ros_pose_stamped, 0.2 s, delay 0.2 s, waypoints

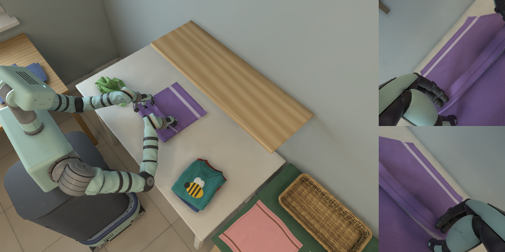R 570 -106 26, 7 0 -100, 100 -2 7, 19, tips 13 25 104, 18 54 104, 3 58 105. L 563 86 25, 6 0 -100, -100 1 -6, 23, tips 13 -21 104, 18 -56 105, 3 -57 105. Base. Camera 170 -743 1276, 33 39 -86, 77 -64 0
right_pose: {position: {x: 0.5698, y: -0.1065, z: 0.0260}, orientation: {x: 0.712, y: 0.701, z: 0.024, w: 0.024}}
right_gripper: {position: 0.0185}
right_thumb: {thumb_x: 0.0132, thumb_y: 0.0250, thumb_z: 0.1035}
right_index: {index_x: 0.0177, index_y: 0.0543, index_z: 0.1045}
right_middle: {middle_x: 0.0032, middle_y: 0.0578, middle_z: 0.1048}
left_pose: {position: {x: 0.5629, y: 0.0856, z: 0.0254}, orientation: {x: -0.703, y: 0.711, z: -0.023, w: 0.022}}
left_gripper: {position: 0.0231}
left_thumb: {thumb_x: 0.0129, thumb_y: -0.0210, thumb_z: 0.1039}
left_index: {index_x: 0.0179, index_y: -0.0561, index_z: 0.1052}
left_middle: {middle_x: 0.0033, middle_y: -0.0574, middle_z: 0.1049}
base: {forward: 0.0000, left: 0.0000, turn_left: 0.000}

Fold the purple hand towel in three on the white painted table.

right_pose: {position: {x: 0.5697, y: -0.1064, z: 0.0262}, orientation: {x: 0.712, y: 0.701, z: 0.024, w: 0.023}}
right_gripper: {position: 0.0221}
right_thumb: {thumb_x: 0.0130, thumb_y: 0.0222, thumb_z: 0.1043}
right_index: {index_x: 0.0177, index_y: 0.0571, index_z: 0.1055}
right_middle: {middle_x: 0.0032, middle_y: 0.0566, middle_z: 0.1048}
left_pose: {position: {x: 0.5628, y: 0.0858, z: 0.0253}, orientation: {x: -0.703, y: 0.711, z: -0.023, w: 0.021}}
left_gripper: {position: 0.0212}
left_thumb: {thumb_x: 0.0128, thumb_y: -0.0211, thumb_z: 0.1037}
left_index: {index_x: 0.0179, index_y: -0.0555, index_z: 0.1049}
left_middle: {middle_x: 0.0035, middle_y: -0.0563, middle_z: 0.1059}
base: {forward: -0.0004, left: 0.0000, turn_left: 0.000}
